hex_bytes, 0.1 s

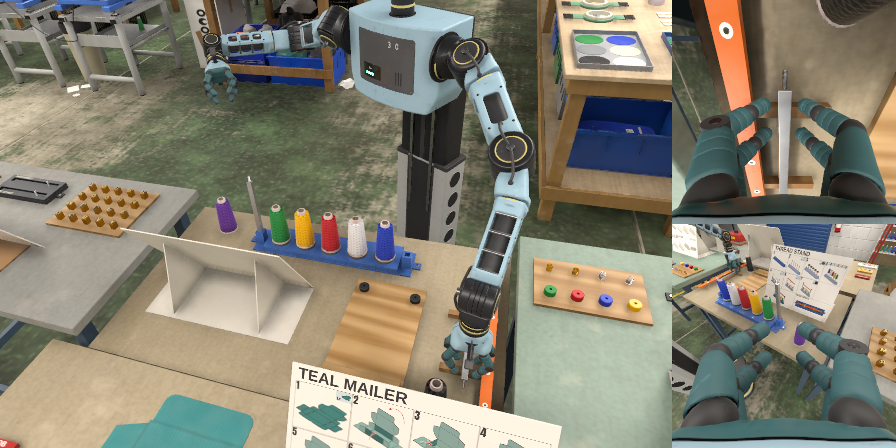R -406 626 1424, 23 40 -88, -97 0 -25, 28, tips 18 -22 131, 19 22 131, -19 22 131, -19 -22 131. L 228 932 608, 0 100 0, -95 0 30, 28, tips 19 22 131, 19 -22 131, -19 -21 131, -19 22 131. Base. Camera 968, -4 64 77, 100 7 0

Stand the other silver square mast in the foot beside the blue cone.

800800800800800800C0C8008008008008008008008008008008008008008008007FD7F980FD5D800800800800800800800800800800800800800800800
